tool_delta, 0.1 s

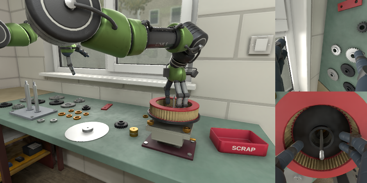R 136 159 535, 0 100 0, 27 0 -96, 68, tips 0 -43 145, 12 42 146, -12 43 146. L -348 27 915, 28 72 63, -32 69 -65, 126, tips 0 75 145, 12 -74 147, -12 -74 147. Base. Camera 315, 0 21 98, 100 -2 0

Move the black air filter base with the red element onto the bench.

R500500504500500500498t500502500i500497500m500497500 L500500500 B500500500
